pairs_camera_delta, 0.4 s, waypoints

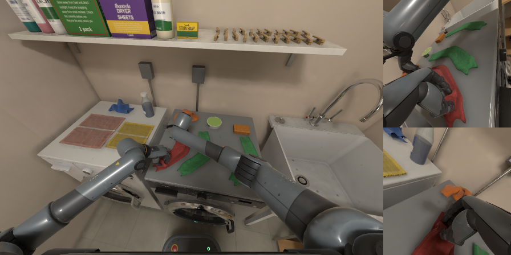R -62 29 814, -1 70 72, -2 -72 70, 16, tips 17 30 124, 25 63 124, 6 63 125, -14 64 121. L -149 181 667, 0 70 71, -77 45 -44, 16, tips 17 -31 124, 25 -64 125, 6 -63 125, -14 -63 121. Base. Head 0 46. Camera 1478, 0 -70 -72

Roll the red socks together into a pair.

R: position x=+0 y=-1 z=-1 rotation rx=+0.6 ry=-0.2 rz=-0.2 grip=+10 thumb thumb_x=+0 thumb_y=-5 thumb_z=+0 index index_x=+0 index_y=+5 index_z=+0 middle middle_x=+0 middle_y=+5 middle_z=+0 ring ring_x=+0 ring_y=+5 ring_z=+0 | L: position x=+0 y=+1 z=+1 rotation rx=+0.0 ry=-0.7 rz=-0.3 grip=+9 thumb thumb_x=+0 thumb_y=+5 thumb_z=+0 index index_x=+0 index_y=-5 index_z=+0 middle middle_x=+0 middle_y=-5 middle_z=+0 ring ring_x=+0 ring_y=-5 ring_z=+0 | base forward=+0 left=+0 turn_left=+0.0
